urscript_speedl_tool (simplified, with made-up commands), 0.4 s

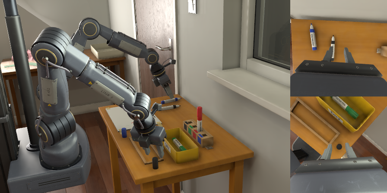R -4 582 1028, 17 93 34, 89 0 -46, 44. L 89 557 1553, 37 92 10, 25 0 -97, 36. Base. Camera 645, -2 34 94, 100 6 0

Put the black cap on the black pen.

right: speedl(in_tool([0.000, 0.000, 0.000, 0.00, 0.00, 0.00]), a=5)
right: rq_move(154)
left: speedl(in_tool([-0.039, -0.049, 0.091, 0.02, -0.01, -0.04]), a=5)
left: rq_move(172)
set_base([0.000, 0.000, 0.000])
